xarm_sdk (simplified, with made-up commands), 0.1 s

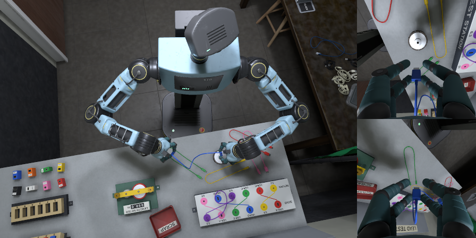R 391 -129 239, 3 35 -93, -77 60 20, 23, tips 19 -20 131, 19 20 131, -19 15 131, -19 -15 131. L 404 135 175, 0 -23 -97, 100 1 -1, 23, tips 19 19 131, 19 -20 131, -19 -15 131, -19 15 131. Base. Camera 491 -91 1209, -25 1 -97, 2 100 0
right.set_servo_cartesian([391.1, -128.6, 239.4, 167.8, 17.0, -131.7])
right.set_gripper_position(179)
right.move_thumb(18.6, -20.1, 131.2)
right.move_index(18.6, 19.6, 131.3)
right.move_middle(-18.6, 15.0, 130.9)
right.move_ring(-18.6, -15.5, 131.1)
left.set_servo_cartesian([403.6, 135.2, 175.3, -179.7, 13.1, 90.4])
left.set_gripper_position(176)
left.move_thumb(18.6, 19.5, 130.8)
left.move_index(18.6, -19.9, 130.8)
left.move_middle(-18.6, -15.3, 131.0)
left.move_ring(-18.6, 15.4, 131.3)
base.move(0.0, 0.0, 0.0)

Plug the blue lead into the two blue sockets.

right.set_servo_cartesian([396.9, -133.3, 205.6, 175.3, 15.2, -110.6])
right.set_gripper_position(176)
right.move_thumb(18.6, -19.9, 131.2)
right.move_index(18.6, 20.0, 131.5)
right.move_middle(-18.6, -3.1, 122.9)
right.move_ring(-18.6, 3.9, 123.0)
left.set_servo_cartesian([403.5, 135.1, 175.1, -179.7, 13.2, 90.4])
left.set_gripper_position(175)
left.move_thumb(18.6, 19.5, 130.7)
left.move_index(18.6, -20.0, 130.8)
left.move_middle(-18.6, 2.8, 123.2)
left.move_ring(-18.6, -2.9, 123.4)
base.move(0.1, 0.0, 0.0)
